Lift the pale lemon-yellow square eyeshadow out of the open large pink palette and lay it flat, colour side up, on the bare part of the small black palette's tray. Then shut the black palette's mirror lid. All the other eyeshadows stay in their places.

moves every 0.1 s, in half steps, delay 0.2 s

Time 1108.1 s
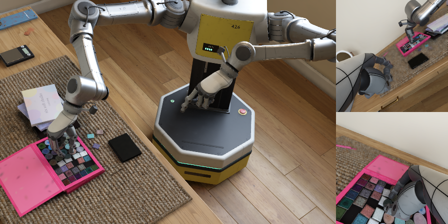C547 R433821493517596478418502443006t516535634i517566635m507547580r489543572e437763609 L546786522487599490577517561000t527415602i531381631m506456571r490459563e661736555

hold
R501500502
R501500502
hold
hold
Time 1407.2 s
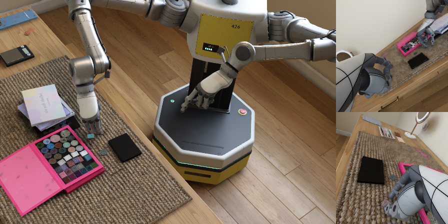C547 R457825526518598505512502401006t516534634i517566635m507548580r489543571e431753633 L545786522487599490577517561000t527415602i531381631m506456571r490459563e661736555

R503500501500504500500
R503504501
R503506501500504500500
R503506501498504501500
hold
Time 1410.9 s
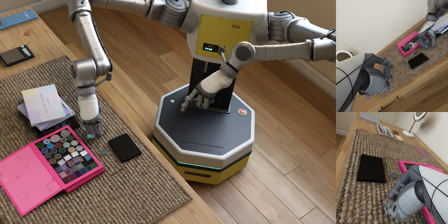C547 R457828526518598503509502400006t516534634i517566635m507548580r489543571e430753633 L545786522487599490577517561000t527415602i531381631m506456571r490459563e661736555

Rt500502500i500498500
Rt500504500i500496500
hold
Rt500503500i500496500
Rt501503500i501496500
Rt501503500i501495500
Rt501503500i501495500
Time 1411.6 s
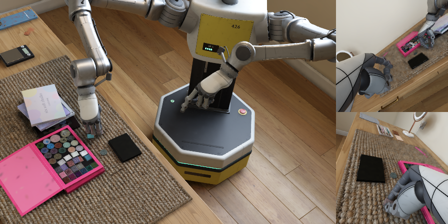C547 R458828526518598503509502400000t517539634i517562636m507548580r489543571e430753633 L546786522487599490577517561000t527415602i531381631m506456571r490459563e661736555

Rt500503500i500495500
Rt500499500i500497500
Rt500501500i500498499m500499499r500500499
Ri500499499
Ri500500499m500500498r500501498
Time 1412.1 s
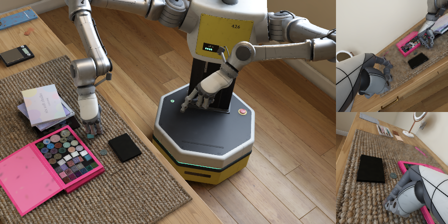C547 R458828526518598503509502400000t517540634i518556636m507547579r489543571e430753633 L546786522487599490577517561000t527415602i531381631m506456571r490459563e661736555

Ri500501499
hold
Rr500500499
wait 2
R503498501t500503499i500500499m500500499
R503496501i500500499m500500498r500500499
Ri500500499
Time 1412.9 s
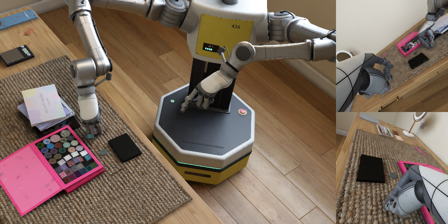C547 R458828526518598503509502400000t517540635i518555635m507547577r489544568e430753633 L546786522487599490577517561000t527415602i531381631m506456571r490459563e661736555

R503492503500500500500i500500499r500500499
R503490503m500500499r500500499
R503488501i500501499
R502486499
R501486502
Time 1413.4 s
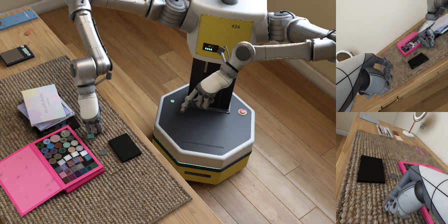C547 R458826526519598504509502400000t516538635i518554635m507547575r489544567e430753634 L546786522487599490577517561000t527415602i531381631m506456571r490459563e661736555

hold
hold
hold
R501486491500504500500
R499476481500510500500
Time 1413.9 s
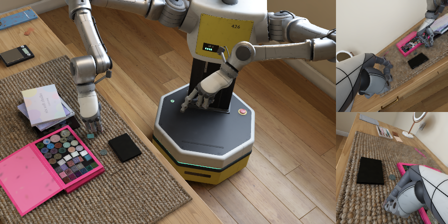C547 R458825526519598504509502400000t516538635i518554635m507547575r489544567e430753634 L546786522487599490577517561000t527415602i531381631m506456571r490459563e661736555

R497474471500514500500
R492476464498518501500e511490469
R493482462496526502500
R494486464497532503500
R493490462496534502500
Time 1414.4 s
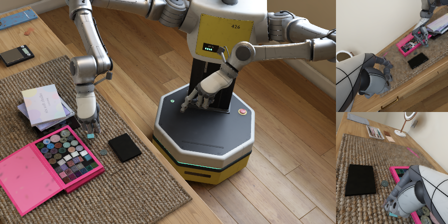C547 R456820518519598500493501400000t516538635i518554635m507547575r489544567e432751629 L546786522487599490577517561000t527415602i531381631m506456571r490459563e661736555

R493490457494536502500
R493492457494536502500
R493494456494536502500
R493496456494534502500
R492496454494534502500
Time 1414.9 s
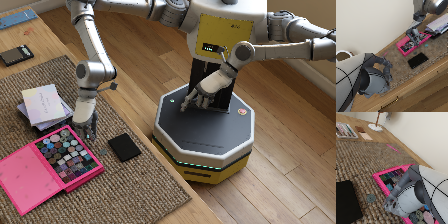C547 R453818506516598491462498408000t516538635i518554635m507547575r489544567e435752620 L546786522487599489577517561000t527415602i531381631m506456571r490459563e661736555

R491500452495534504500
R491502452495534504500e527506439
R493504456495534504500
R494502459496534506500
R495506467496526506500
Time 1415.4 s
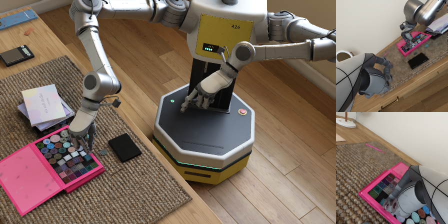C547 R450818492510598483435494424000t516538635i518554635m507547575r489544567e440753607 L545786522487599489577517561000t527415602i531381631m506456571r490459563e661736555

R496506474497516503500
R495506483498510501500
R498506490498508501500
R500504496
hold
